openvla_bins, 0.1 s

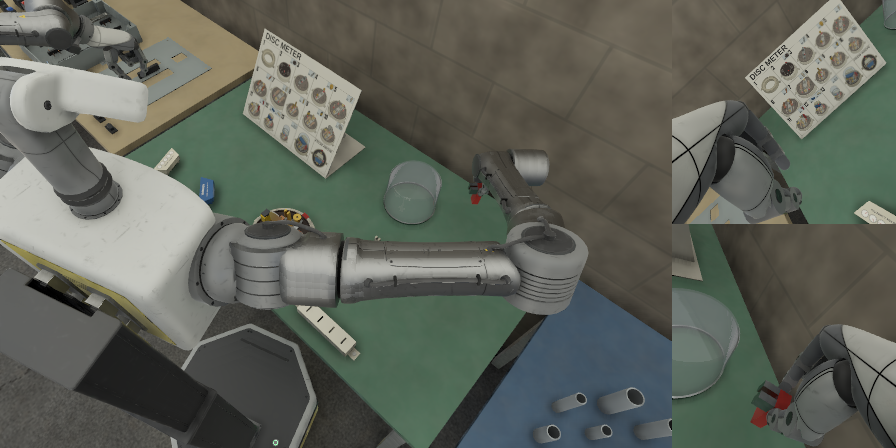R 380 -99 1088, 0 54 84, 3 -84 54, 8, tips 16 34 134, 17 66 135, 7 48 68, -11 47 60. L -545 -403 1117, -1 54 84, -80 50 -33, 12, tips 15 -31 134, 16 -71 135, 7 -47 80, -11 -43 71. Base. Camera 1044, 1 -54 -84

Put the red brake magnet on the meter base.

128 128 128 128 128 128 0 128 128 128 128 128 128 128 128 128 128 128 128 128 128 128 128 128 128 29 128 128 128 128 128 128 128 128 128 128 128 128 124 137 126
